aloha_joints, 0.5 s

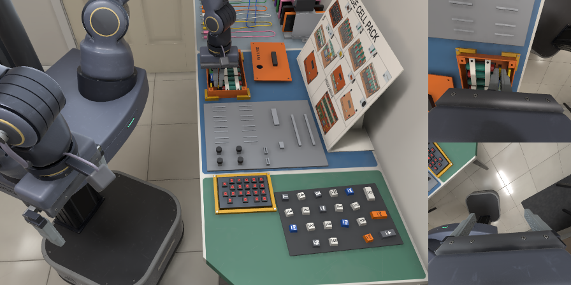R joints -20 -4 -16 116 -23 70 12, 327 -263 277, 0 0 -100, 0 -100 0, 110. L joints 32 26 0 127 -47 23 -51, 307 353 41, 0 0 -100, -89 -46 0, 4. Torso joints 542. Base. Camera 629 -432 777, -25 58 -77, 92 40 1
[0.558, 0.455, 0.002, 2.216, -0.824, 0.407, -0.897, 0.04, -0.352, -0.066, -0.286, 2.032, -0.393, 1.224, 0.211, 1.00, 0.542, 0.000, 0.000, 0.000]

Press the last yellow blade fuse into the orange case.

[0.565, 0.490, -0.004, 2.212, -0.879, 0.380, -0.849, 0.00, -0.352, -0.065, -0.286, 2.031, -0.393, 1.226, 0.212, 1.00, 0.541, 0.000, 0.000, 0.000]
